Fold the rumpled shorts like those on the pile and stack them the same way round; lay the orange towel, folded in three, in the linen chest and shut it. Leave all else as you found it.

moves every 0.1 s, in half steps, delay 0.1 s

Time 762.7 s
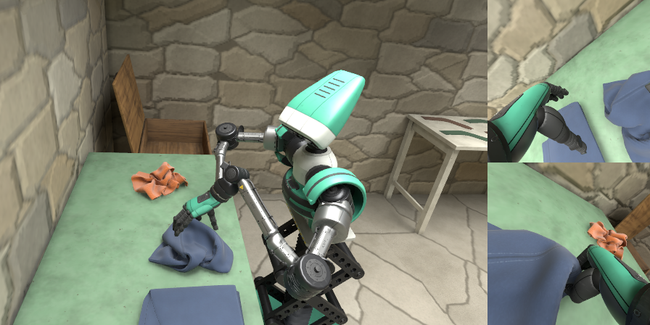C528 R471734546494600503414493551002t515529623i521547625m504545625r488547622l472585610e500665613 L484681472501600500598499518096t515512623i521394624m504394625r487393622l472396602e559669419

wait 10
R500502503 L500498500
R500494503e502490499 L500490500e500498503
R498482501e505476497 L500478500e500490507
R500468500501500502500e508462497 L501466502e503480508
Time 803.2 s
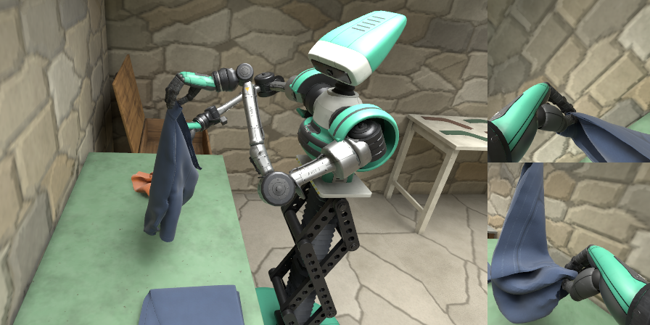C528 R454656553472577443430443458013t515532623i522559627m503560627r486566624l472588610e537614653 L459593498444581482582558502000t516463626i521448626m507451626r488453622l472451609e537633463

Rt500480500m501514498r500513498
Rt500493500i500507499m500508498r501505499l500501499
Rl500500499
Rt500501500m500503500
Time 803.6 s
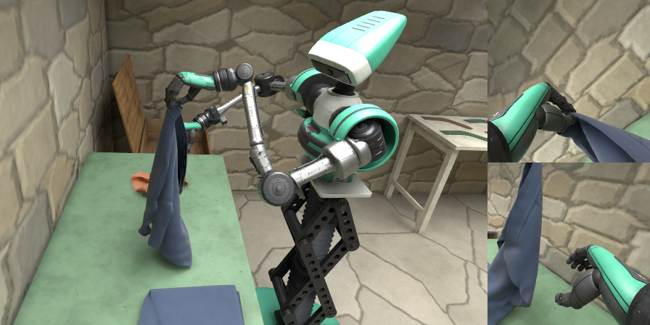C528 R454656553472577443430443458063t515507624i521586625m504584625r487585622l473587610e537614653 L459593498444581482582557502000t516463626i521448626m507451626r488453622l472451609e537633463

Rl500501500
Rl500501500
hold
Rl500502499
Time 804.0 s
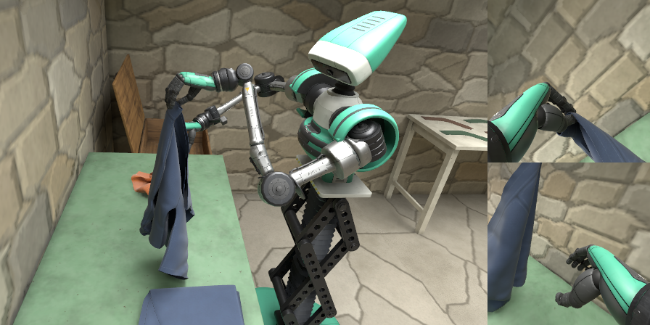C528 R454656553472577443430443458063t515508624i521586626m504586626r487586622l473586610e537614653 L459593498444581482582558502000t516463626i521449626m507451626r488453622l472451609e537633463

hold
hold
Rl500501500
Rl499500500
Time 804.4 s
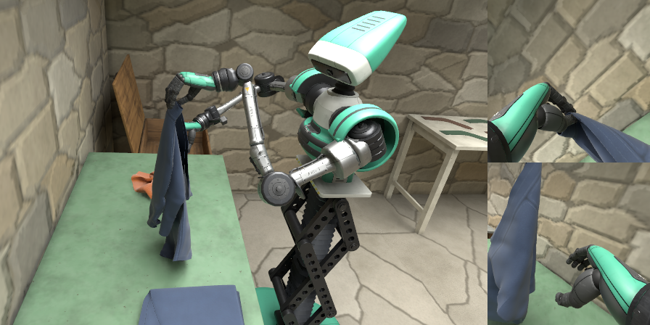C528 R454656553472577443430443458063t515508624i521586626m504586626r487586622l474584610e537614653 L459593498444581482582558502000t516463626i521448626m507451626r488453622l472451609e537633463

Rl500501500
Rl499503499
hold
Rl499504499
